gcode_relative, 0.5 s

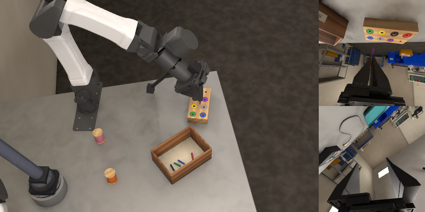R 270 -328 127, 95 27 -14, -18 87 46, 75. L 416 256 90, 68 -18 -71, 27 96 1, 3. Camera 417 -472 1009, -10 60 -79, 100 5 -8

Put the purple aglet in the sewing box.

T2 G91 G1 X-37.9 Y-95.2 Z8.2 A0.4 B2.5 C-14.3 S0.0
